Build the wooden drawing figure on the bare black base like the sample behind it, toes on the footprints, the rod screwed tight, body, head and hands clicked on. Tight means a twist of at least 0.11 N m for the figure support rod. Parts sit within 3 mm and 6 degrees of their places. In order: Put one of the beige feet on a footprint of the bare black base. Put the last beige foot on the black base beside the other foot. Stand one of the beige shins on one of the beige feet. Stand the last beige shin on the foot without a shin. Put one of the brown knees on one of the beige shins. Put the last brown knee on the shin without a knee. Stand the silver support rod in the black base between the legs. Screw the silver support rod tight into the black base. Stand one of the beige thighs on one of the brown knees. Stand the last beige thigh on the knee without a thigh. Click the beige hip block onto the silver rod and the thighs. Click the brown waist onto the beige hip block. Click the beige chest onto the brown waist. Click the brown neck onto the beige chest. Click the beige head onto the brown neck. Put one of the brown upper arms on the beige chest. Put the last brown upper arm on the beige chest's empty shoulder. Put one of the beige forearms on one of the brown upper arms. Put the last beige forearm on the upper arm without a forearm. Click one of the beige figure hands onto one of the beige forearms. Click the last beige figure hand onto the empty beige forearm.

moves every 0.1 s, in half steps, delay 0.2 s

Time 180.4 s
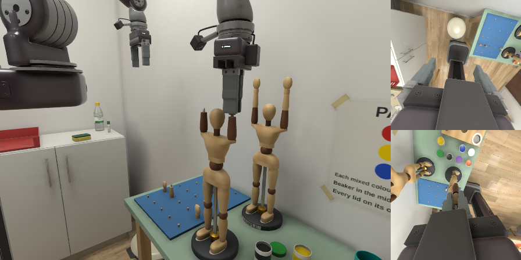C512 R516511359500600500454500411015e463410365 L441478480499600499561500420094e385388457

R498506499500502500509
hold
hold
R496494500
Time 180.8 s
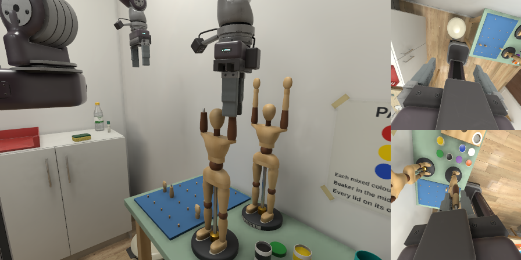C512 R516512359499600500453500412024e464411365 L441478480499600499561500420094e385388457

R496470500
R494444504501500498504
R477430514
R456436527
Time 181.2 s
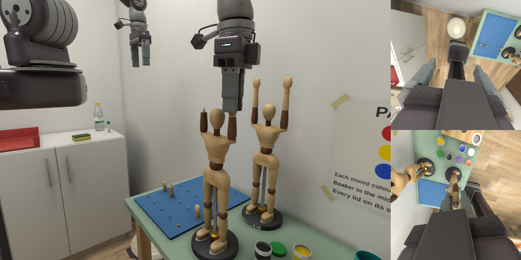C512 R516505360500600501453501412028e461408366 L441478480499600499561500420094e385388457

R438474546
R427516561
R426544569499500502500
R430554571e489494528 Le498500499
